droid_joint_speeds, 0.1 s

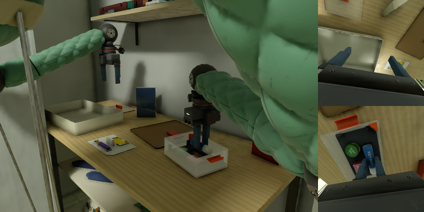R joints 29 25 -58 102 -142 96 161, 619 -30 793, 0 0 -100, 97 -22 0, 22. L joints 6 37 3 110 40 -113 10, 623 509 945, 0 0 -100, 0 -100 0, 110. Torso joints 862. Camera 53 -447 1097, 65 71 -25, 73 -68 -1

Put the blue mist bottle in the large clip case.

[0.00, -0.01, 0.00, -0.02, 0.01, 0.00, -0.01, 0.85, 0.00, 0.00, 0.00, 0.01, 0.00, 0.00, 0.00, 0.00, 0.000]
